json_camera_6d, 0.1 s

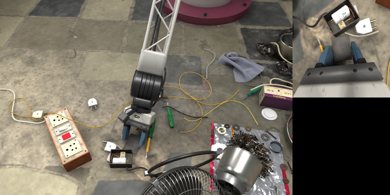R -42 141 834, -22 95 21, -93 -27 25, 52. Camera 746, -1 -65 -76
{"arm": {"position": [-0.042, 0.141, 0.834], "rotation": [-0.296, 0.136, -0.946, -0.929, -0.274, 0.251], "gripper": 0.052}}

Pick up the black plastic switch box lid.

{"arm": {"position": [-0.041, 0.141, 0.835], "rotation": [-0.300, 0.139, -0.944, -0.928, -0.271, 0.256], "gripper": 0.049}}
